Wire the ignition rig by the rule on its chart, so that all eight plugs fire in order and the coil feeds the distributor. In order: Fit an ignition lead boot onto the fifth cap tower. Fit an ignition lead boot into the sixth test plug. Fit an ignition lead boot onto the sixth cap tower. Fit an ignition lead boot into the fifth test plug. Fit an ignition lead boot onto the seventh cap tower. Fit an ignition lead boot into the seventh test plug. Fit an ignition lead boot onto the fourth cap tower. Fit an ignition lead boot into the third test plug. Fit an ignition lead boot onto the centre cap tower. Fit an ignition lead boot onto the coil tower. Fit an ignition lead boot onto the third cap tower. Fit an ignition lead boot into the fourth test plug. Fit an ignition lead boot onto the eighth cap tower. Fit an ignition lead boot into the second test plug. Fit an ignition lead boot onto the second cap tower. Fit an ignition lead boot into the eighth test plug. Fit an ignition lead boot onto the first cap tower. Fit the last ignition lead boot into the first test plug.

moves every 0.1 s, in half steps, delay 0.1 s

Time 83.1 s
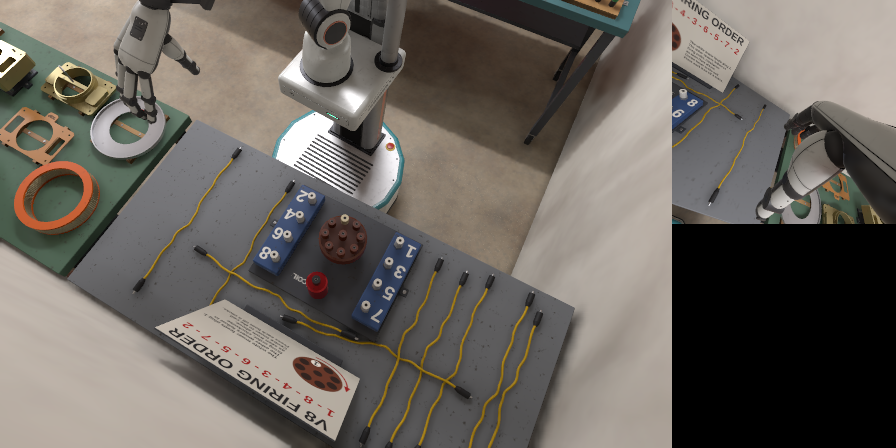C569 R404697416500600500446500416136t521485675i530648677m506649678r482650673l460647646e506623497

hold
Ri499500500m500497500
Ri497500500m500473498r500485502l500497502
Ri494500500m501438479r501441491l502469509
Ri493500499m502424446r502417458l509424494
Rm503446440r503431425l510415454
Rm502478458r502470435l506447436
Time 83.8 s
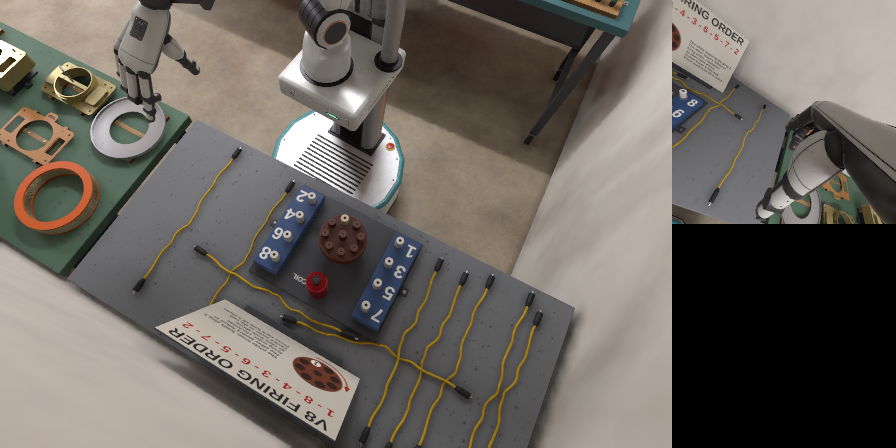C569 R404697416501600500445500416110t521484675i524647677m507584653r483587660l464607655e507623497

R500500500r501495467l501487452
Rm500498491r501500492l500501479
Rm500500493r501500497
R500492500l501500497
R501478501r500500499l501501498e500482500
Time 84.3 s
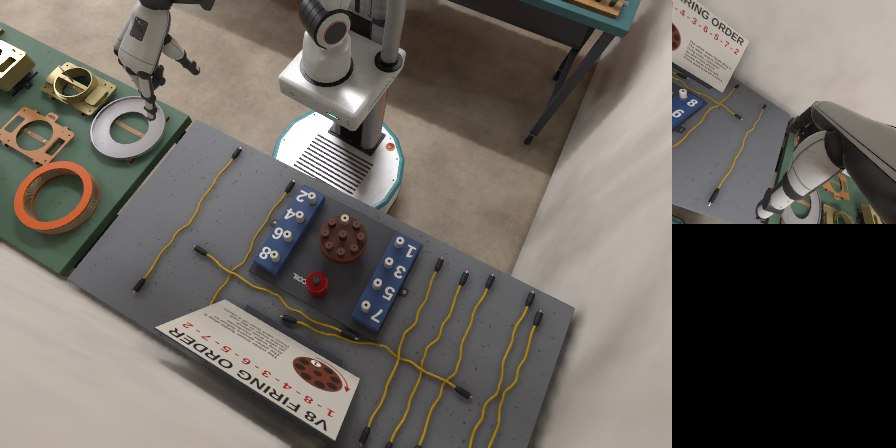C569 R404697416500600500445500416097t521484675i522643678m509561607r486557595l469555587e506623497

R500464503e500464500
R499456501e500456500
R500456500e500458500
R500466500e500460500
R500482500e500476500
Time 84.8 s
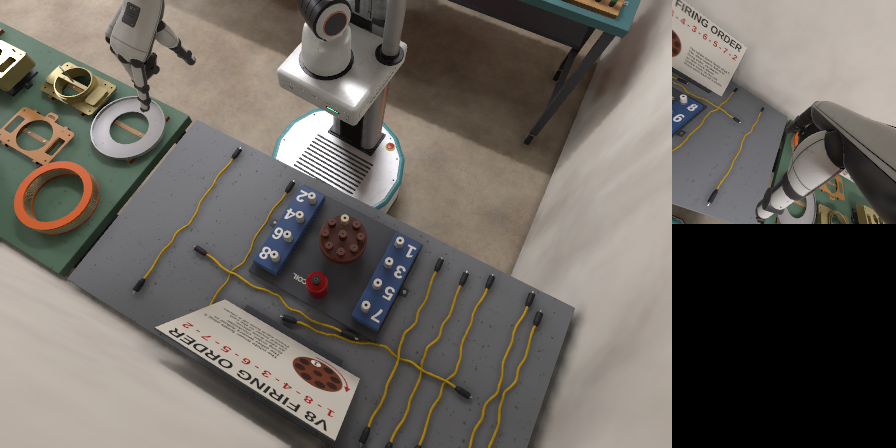C569 R404688416500600500445500416097t521484675i522643678m509562605r486557594l470556585e507614497

hold
R501500501
hold
hold
R505504488502498504500t500501500i499500500
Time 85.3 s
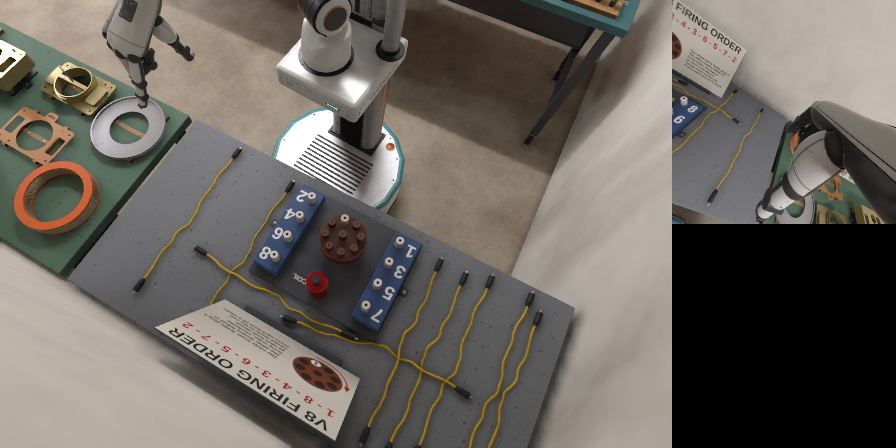C569 R404686416500600500446500416097t521484675i522643678m509562605r486557594l470556585e507611497

R514512472505494507500t500507501i500495500
R530524449508488515500t500512501i500490500
R543536429511480524500t500515501i500489500
R557542411509472535500t500513500i500490499
R563546398505466542500t500513500i500489500
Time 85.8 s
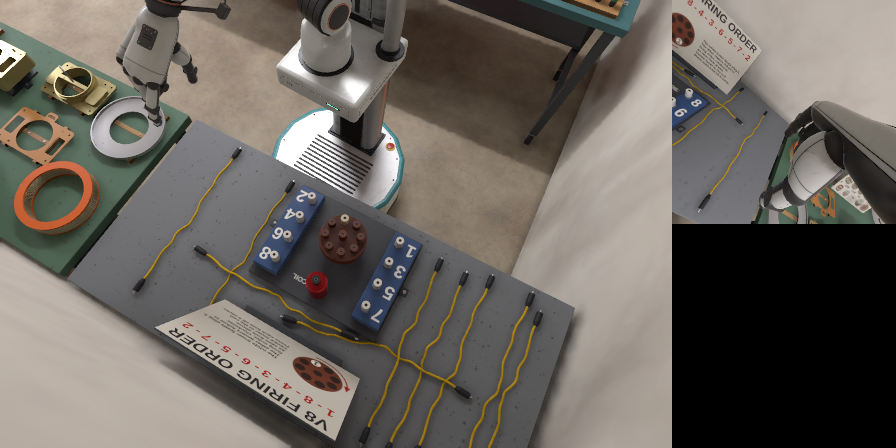C569 R411692404486599507456500410076t522499677i521631678m509562605r486557594l470556585e505611500

R562538405498464541500t500513500i500489500
R557534417493464537500t500513500i500487500
R543524441491470527500t500511500i500488495
R530516465494478516500t500509496i500488488
R513506485495488506500t500509490i502488480
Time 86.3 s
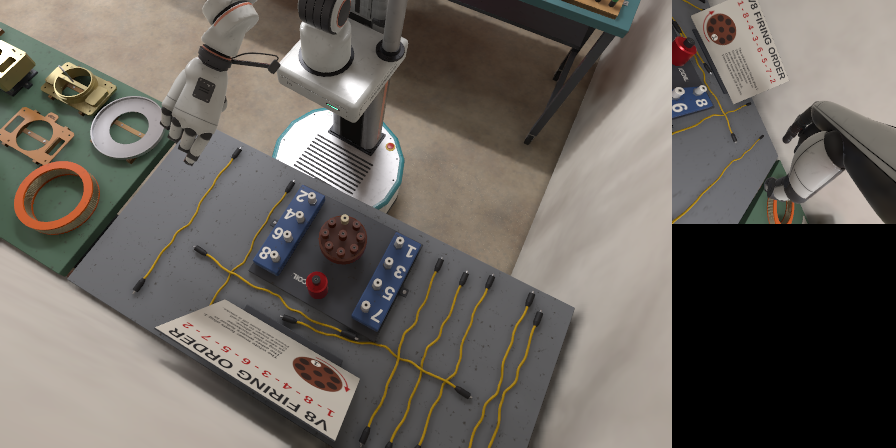C569 R423700382453588497486489402047t522518676i522611675m509562605r486557594l470556585e501611503

R506504497496496502500t501510482i502490484
Rt501506487i502490492
Rt500503491i501491498
R500498500t501507494i501495499
Rt501511496i500496500
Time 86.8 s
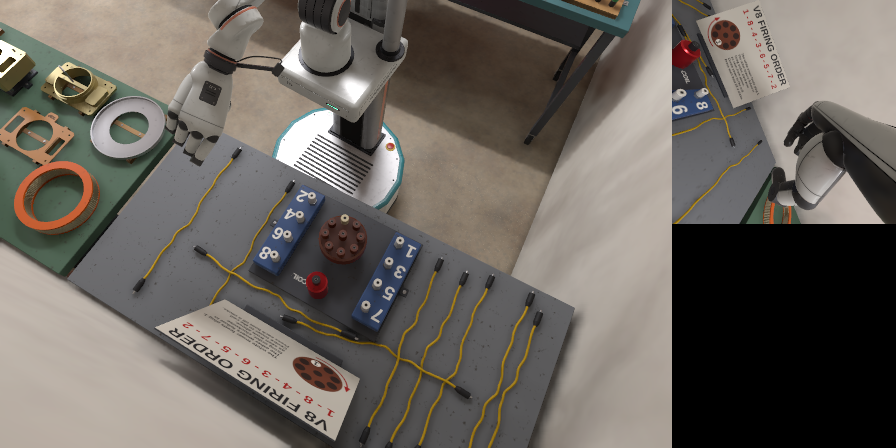C569 R424701381452587494489487401025t523532657i524593656m509562605r486557594l470556585e501611503

Rt502510498i500498500
R499498501t500497501l500500499
R496496499t500502498i501493497m500500497r500500497l500500497
R490492493497500503500t500503499i500499500m500500501r499500500l500500499
R481488488493500505500t500505498i500497499m500500501r500500499
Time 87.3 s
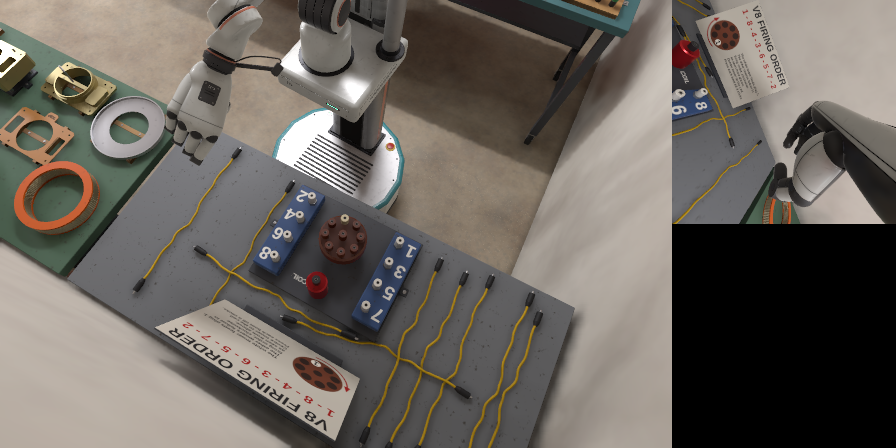C569 R423701380452587493489487401015t524539655i525588655m509562603r486557592l470556583e501611503

R475482483492500506500t501507498i501495498m500500497r500501497l501501497
R471476479489500506500t500501501i499502501m500500501r500500501l501500501
R466472475488500508500i499504501
R462468471486500509500
R460464466482498511500t500499500i500501500
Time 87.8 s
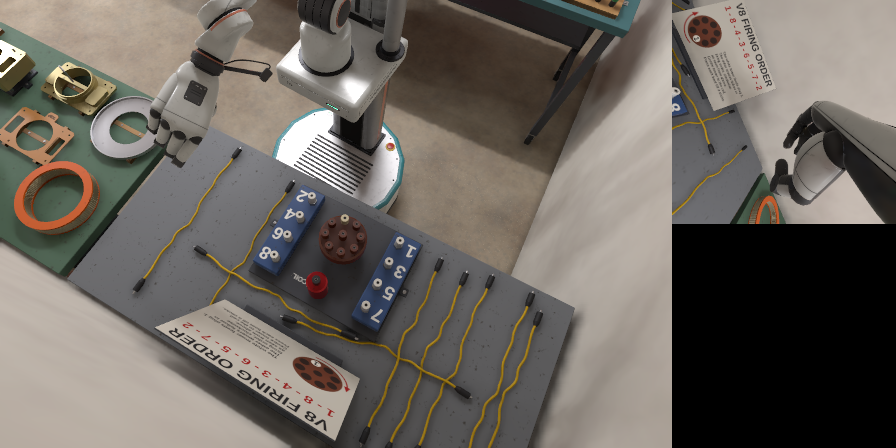C569 R414694372446583484490476404012t524543655i524591656m509561605r486557594l470556585e498611498

R460460464482494511500
R460458461481492512500
R460456458479490511500
R465456458479488508500
R471460457480484507500
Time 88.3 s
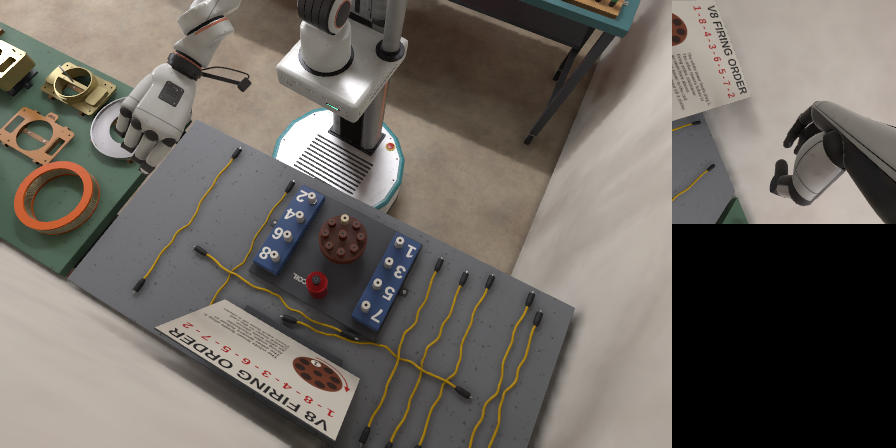C569 R405684360441574468499460408013t524542655i525591656m509561605r486557594l470556585e495610492

R475464459482480505500
R481470461482478502500
R490476464483476501500
R497486468487472499500
R503496476493470496500
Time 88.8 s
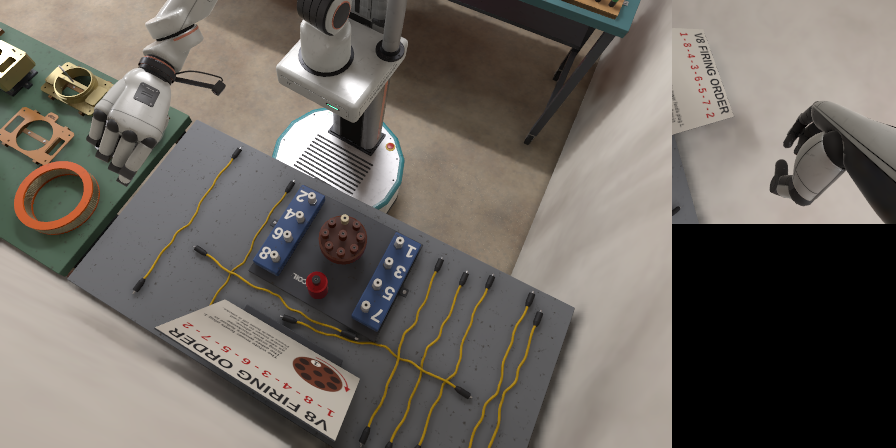C569 R401675347448567446517447417013t524542655i525591656m509561605r486557594l470556585e488611484

R509508484497468492500
R518520492501464490500
R525532499505462491500
R537540498511458494500
R556546492513452501500
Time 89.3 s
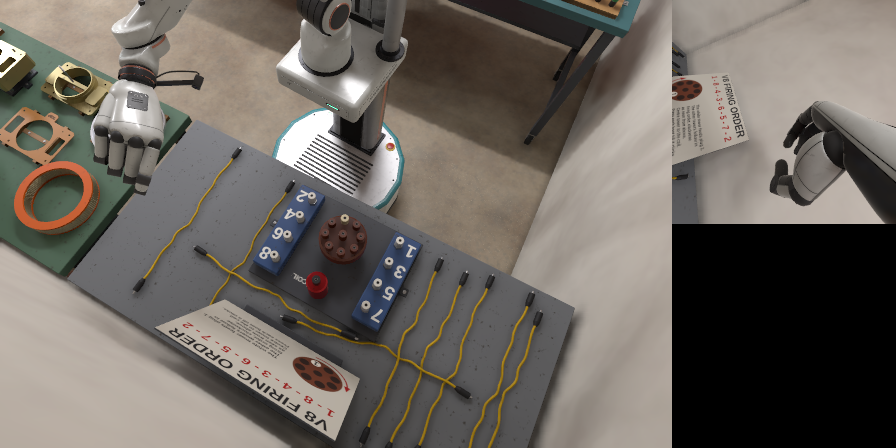C569 R407681343473570434540446426013t524542655i525591656m509561605r486557594l470556585e478613476

R581552482513444509500
R603556473512434519500
R617556469505428527500
R627558470500424530500
R629560477497420530500
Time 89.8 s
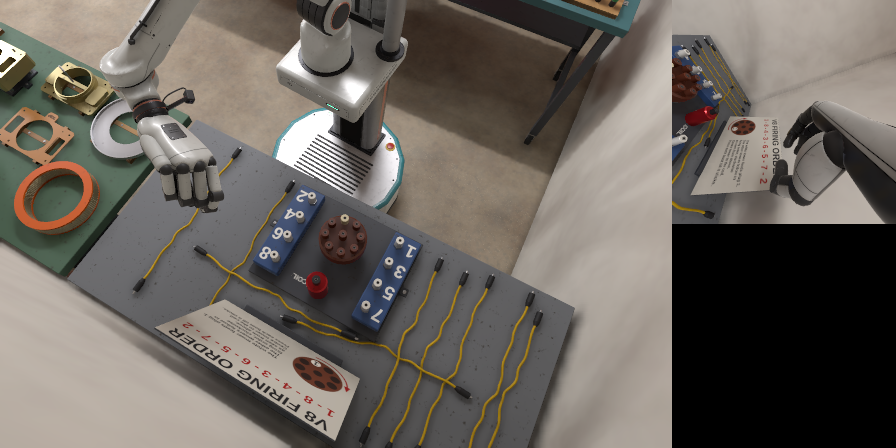C569 R438697336502575433587466465013t524542655i525591656m509561605r486557594l470556585e468619460

R623558487497422527500
R613558498495424523500
R602556507494428519500
R588554513494432516500
R577550516495436514500
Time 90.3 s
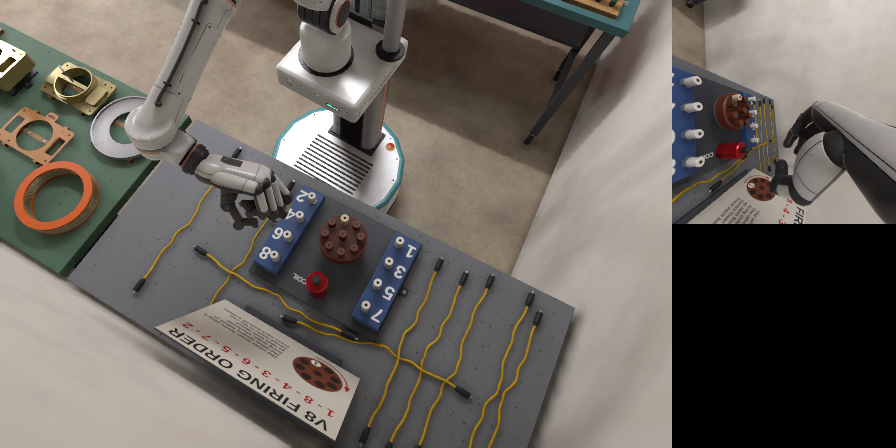C569 R468713337530575440594488531013t524542655i525591656m509561605r486557594l470556585e467628444

R569546519495440512500
R558542520495446509500
R548536519496452507500
R538530518497460506500
R531526517499466504500
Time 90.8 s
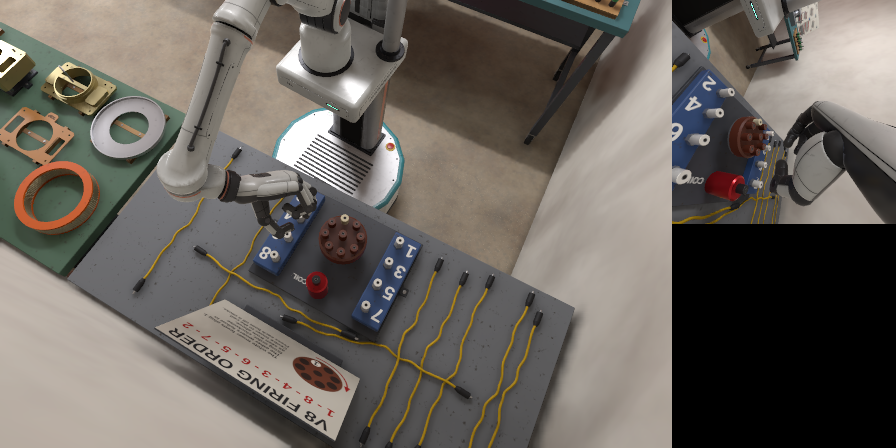C569 R484724343548576456569498572013t524542655i525591656m509561605r486557594l470556585e469635433

R523520516499472504500
R516514512500480503500
R510510509500486503500
R506504505500492500500
hold
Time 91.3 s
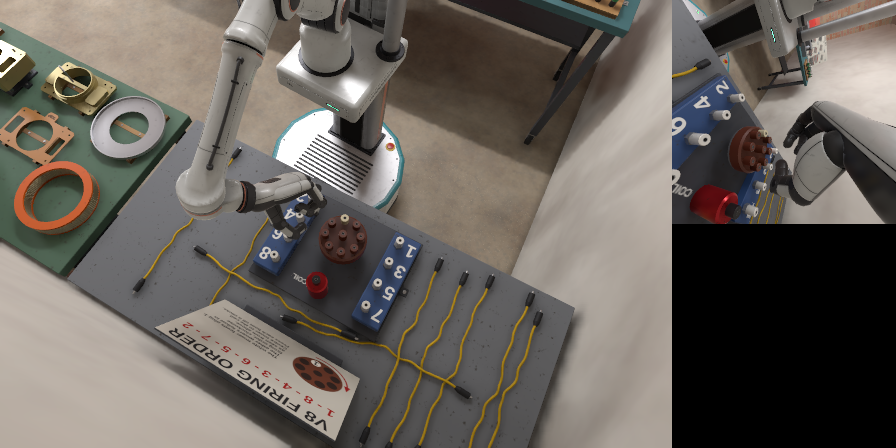C569 R488728346553577464555500583013t524542655i525591656m509561605r486557594l470556585e471638429

R499498504500500500500
hold
hold
R499498501
hold
B499504501
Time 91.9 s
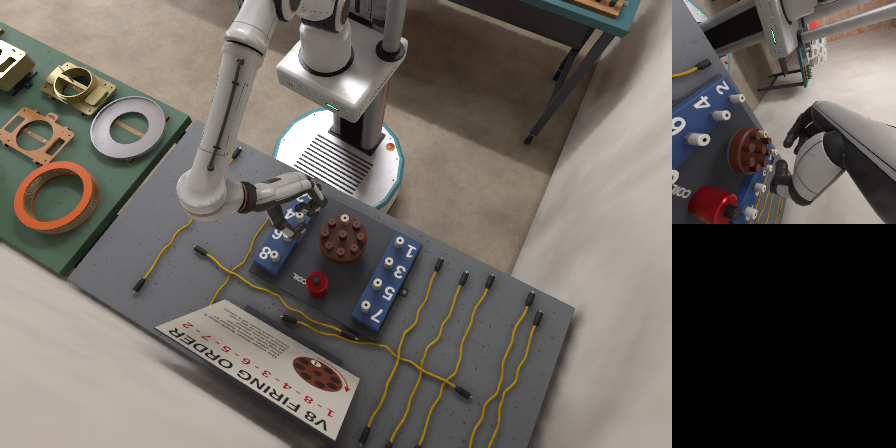C569 R488728346554577465555500584013t524542655i525591656m509561605r486557594l470556585e471638429

B495513503
B489525505
B484537507
B481546509
B478552511
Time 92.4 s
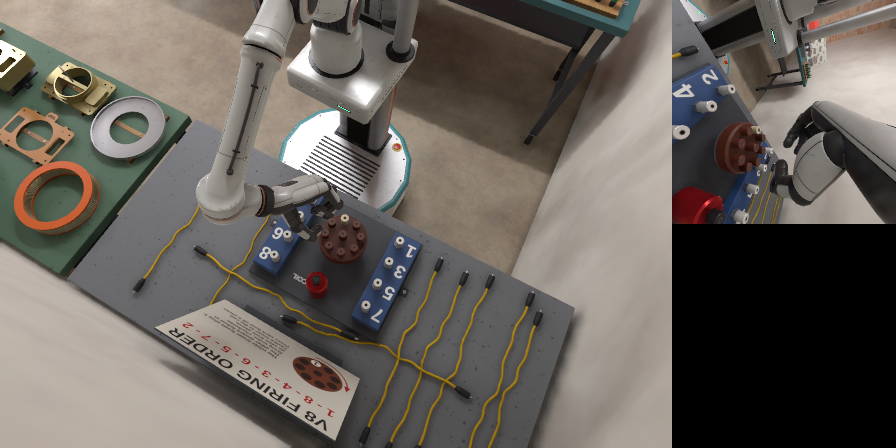C569 R501728344555576465554500584013t524542655i525591656m509561605r486557594l470556585e483638427

B477555512
B477555512
B478553511
B479549510
B483541509
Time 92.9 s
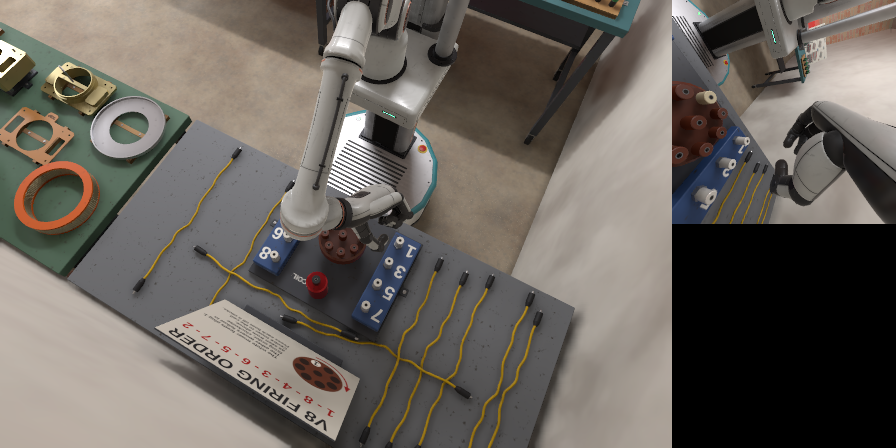C569 R539729338555577468550500587013t524542655i525591656m509561605r486557594l470556585e518638420

B488530507
B493518504
hold
hold
R499484501503504500500 B500500500
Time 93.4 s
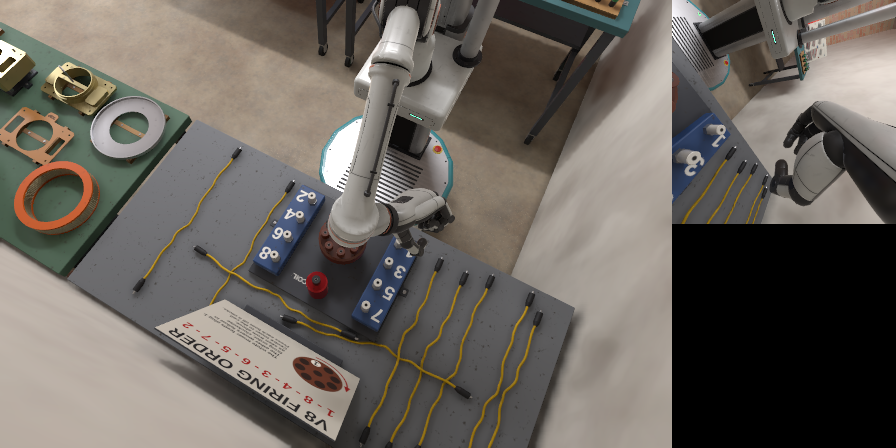C569 R558728336556577469548500588013t524542655i525591656m509561605r486557594l470556585e534638418

R507472498506510503500
R515462495516524506500
R518462492529540510500
R527474482540554515500
R543494471546566521500
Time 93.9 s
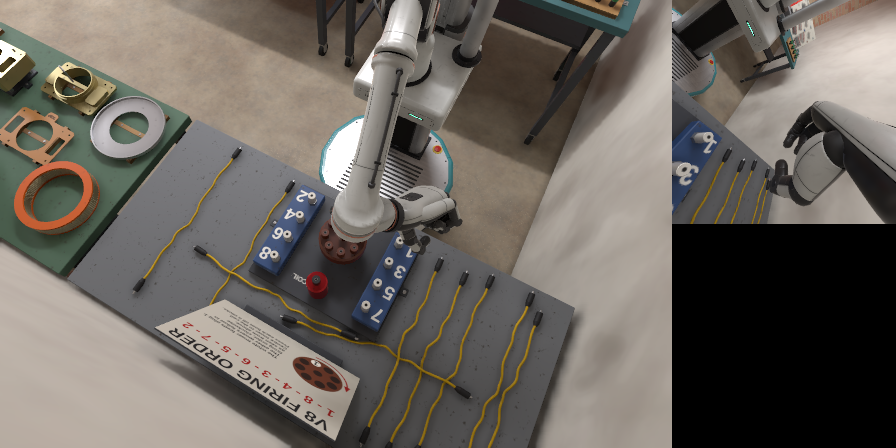C569 R559722335546584470564492577013t524542655i525591656m509561605r486557594l470556585e536635420

R555520463548578522500
R562540462543584521500
R562560462539588519500
R562572459536590517500
R562586453540584509500
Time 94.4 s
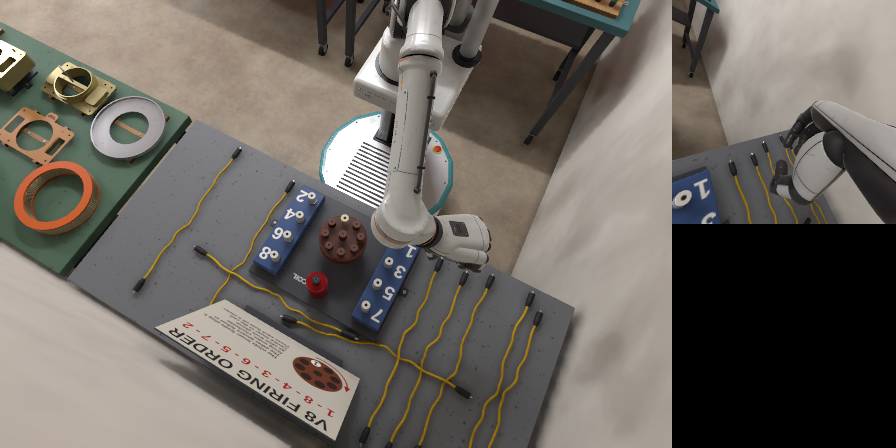C569 R573731326511599493599489508013t524542655i525591656m509561605r486557594l470556585e544635419

R560596452543576501500
R545596465538548491500
R530586484535522483500
R521582495532510480500
R517588505522506485500
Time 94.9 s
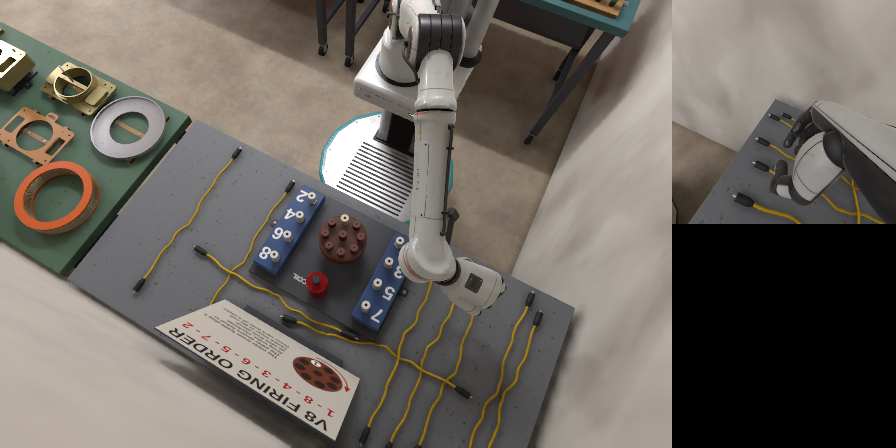C569 R587757318517593532588501452013t524542655i525591656m509561605r486557594l470556585e548659401

R512592516510502492500
R508572518
R505544513
R500518506
hold
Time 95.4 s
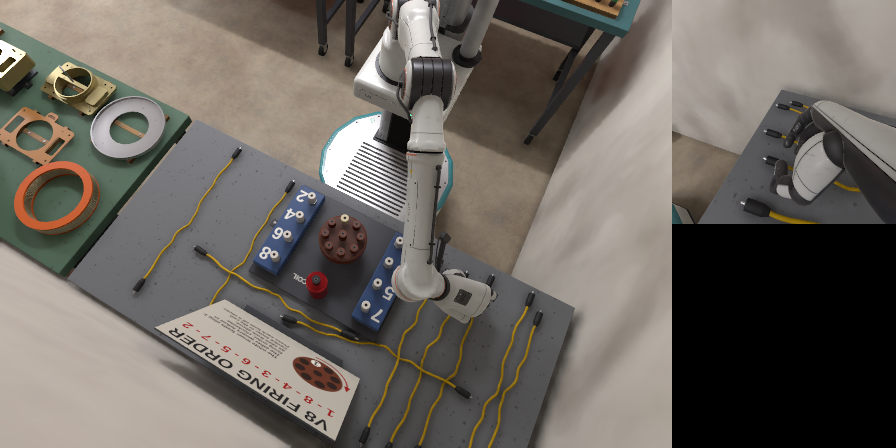C569 R590775321522589540587500451013t524542655i525591656m509561605r486557594l470556585e548668397

hold
hold
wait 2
R499496504
hold
hold
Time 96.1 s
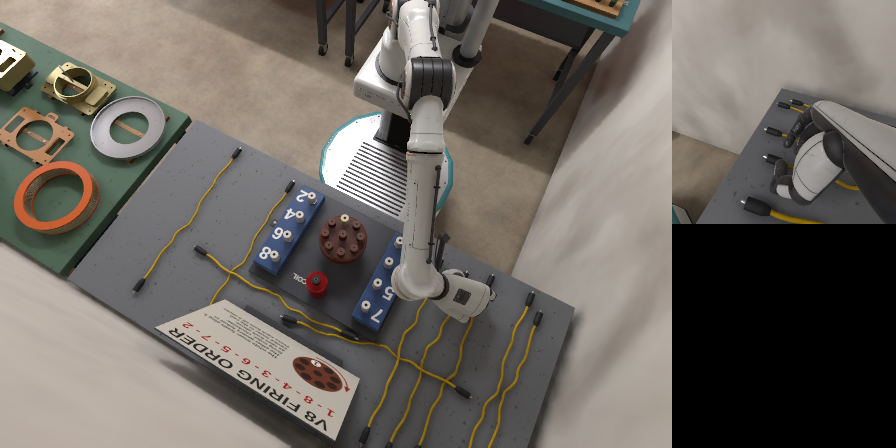C569 R590776321522589539587500451013t524542655i525591656m509561605r486557594l470556585e548668397

hold
R497508506501498499500
R496520510501496499500
R496526510500496500500
R498524509500496500500
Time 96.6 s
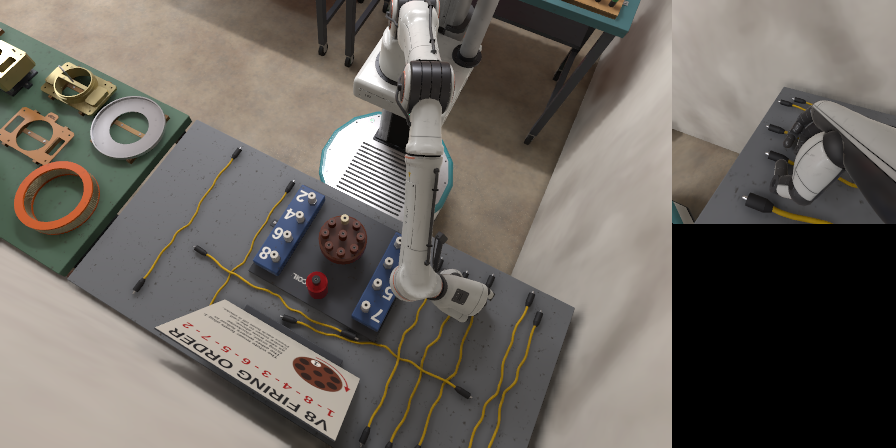C569 R590780322521589540588500453013t524542655i525591656m509561605r486557594l470556585e548670396

R499518507
R500514506
R502506504
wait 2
Rt500503501i500498501
Rt500505501i500496501
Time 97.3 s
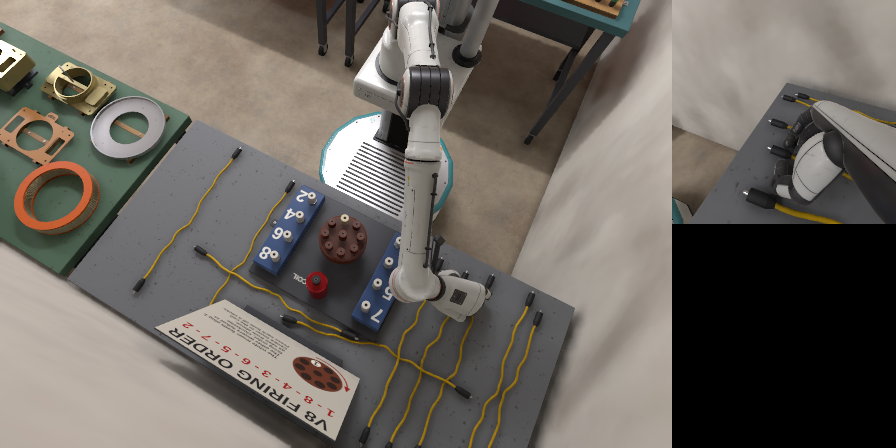C569 R590782323521589540589500454012t525542654i525591656m509561605r486557594l470556585e548672396

hold
Rt499503500i500495500
Rt499502500i500495500
R499502504t499502500i500495500
Rt499502500i500495500
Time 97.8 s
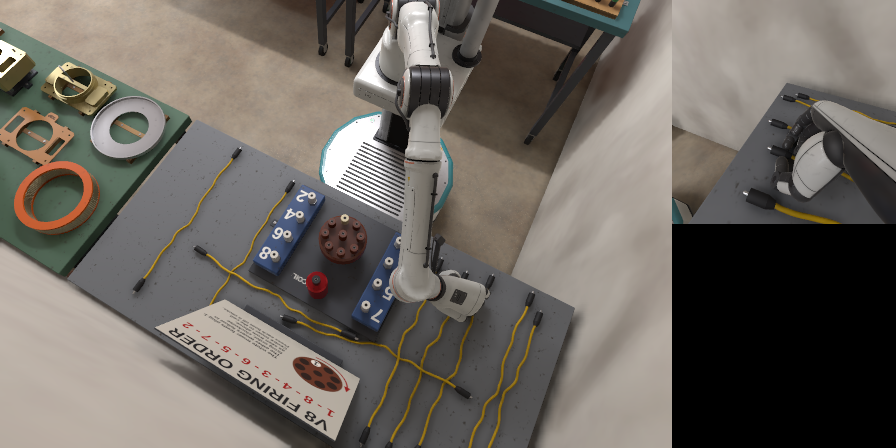C569 R590782323521589540589500454004t525548655i525584657m509561605r486557594l470556585e548672396

Rt499499500i500499500
Rt500504498i501495498m500501498r500500498l500500499
Rt501510495i502490494m500500496r500500496l500500496
Rt501515493i503486492m500500495r500500496l501500496
Rm500500495r500500496l501501496
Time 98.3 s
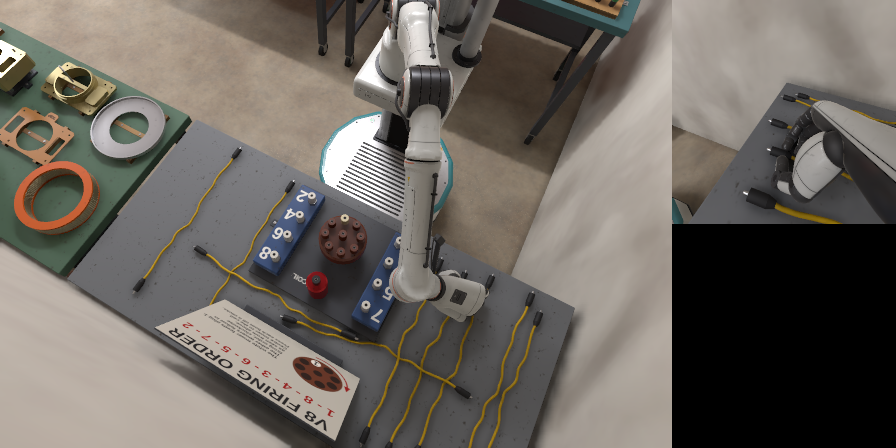C569 R590783323521589540589500454001t525549654i526581656m509562603r486557592l470556583e548672396

Rt501515494i502486493m500500495r500500496l501501496
Rm500500496r500501496
Rm500500496r500501496l500501497
Rm500500496r500501496l500501497
R500498503m500500496r500501496l500501497
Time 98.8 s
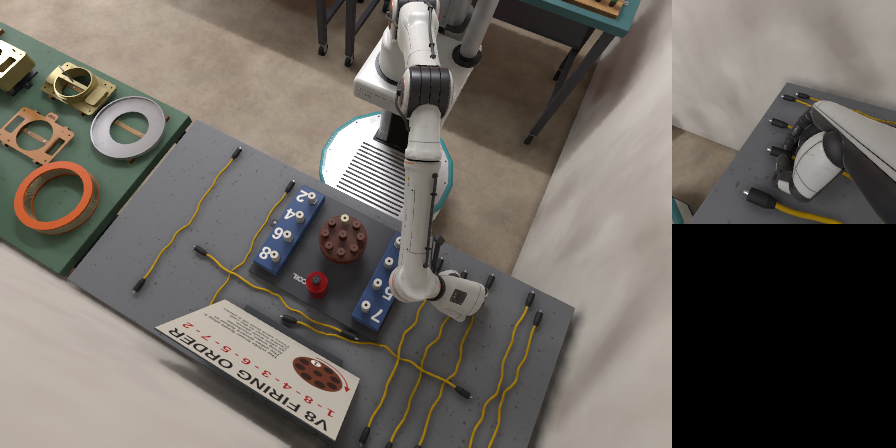C569 R590783323521589540589500454000t525550653i526581655m509562595r486557585l470557577e548672396

R500496503m500501496r500501496l500501497
Rt501512495i502488494m500501497l500501497
Rt501508497i501492496m500501497r499502498
Rt501505499i501494498m500502498l500501498
Rt501505498r499502499l500501499
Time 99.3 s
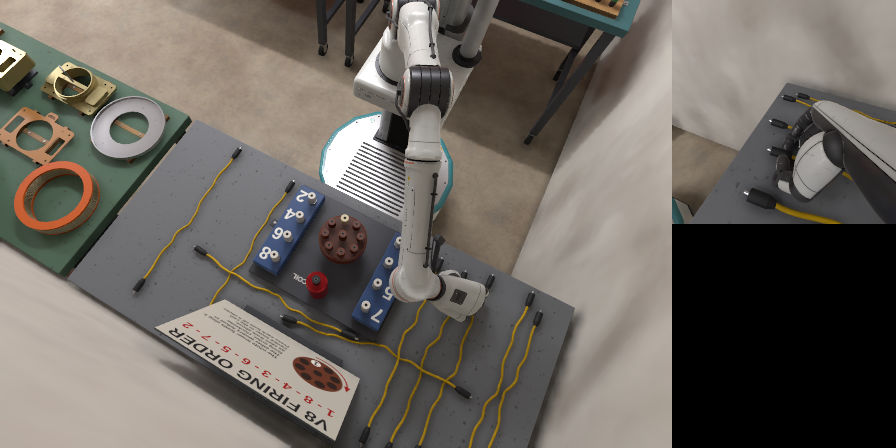C569 R590783323521589540589500454001t525550654i526581656m509563589r486559580l469559572e548672396

R500494503r500502499
R500484503
R500468503503504497500
R502446507511516491500
R503428511522530482500
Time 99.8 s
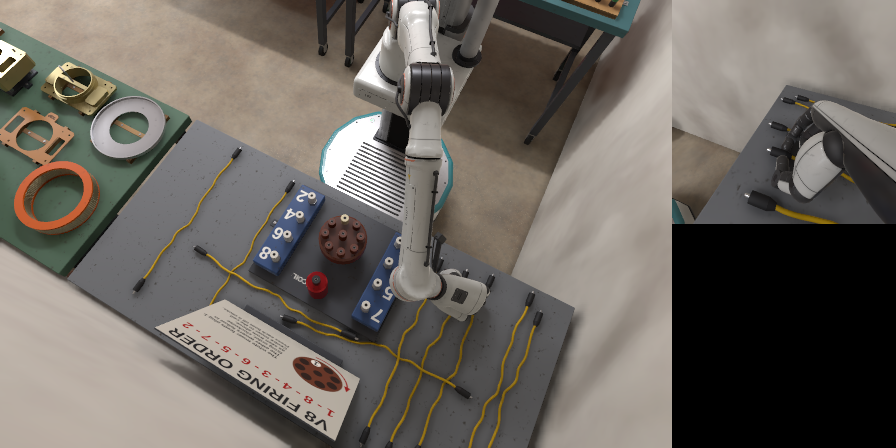C569 R590779323522589541588500453002t525550654i526581656m509564588r486561579l468560572e548670396

R503412514534544472500t501507497i501493496l501500501
R503404511545556463500t501509497i501492496
R497398503552562455500t501510496i502490495
R491392492553566448500t502512495i502489494
R482386481550564442500t502513494i502487493
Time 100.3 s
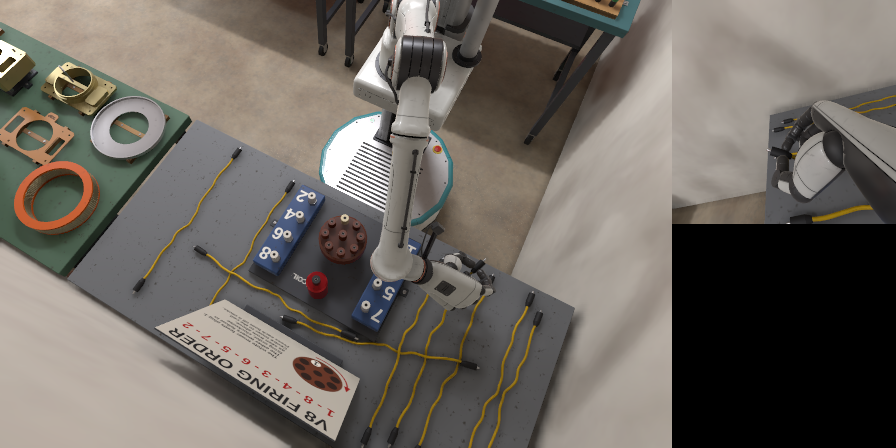C569 R593754325563561548559502419002t525550654i526581656m509564588r486561579l469560572e541658403

R475386471543560441500t503515493i503486492
R469388463533554443500
R463390461521550444500i503485492
R460390458509550449500t502515494
R458390457498550455500
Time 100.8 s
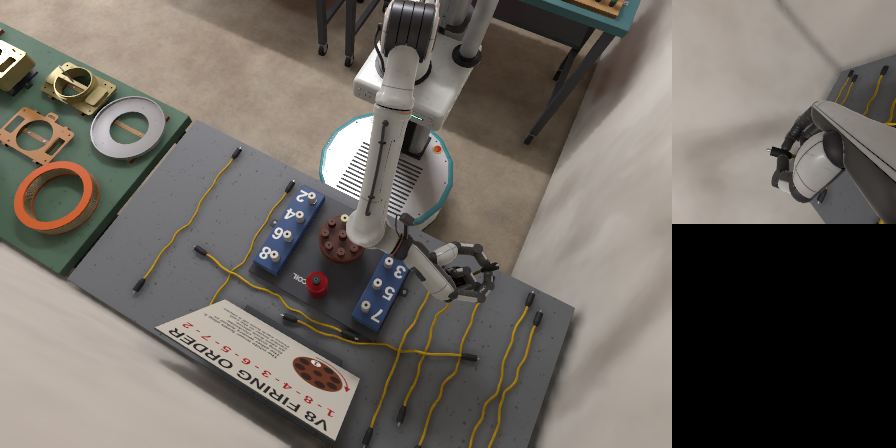C569 R587718313600501509509516402001t525550654i526581656m509564588r486561579l469560572e536643413

R460388458486552462500
R463390461475554471500
R467390468465560485500
R469394477462562498500
R471398493460566515500
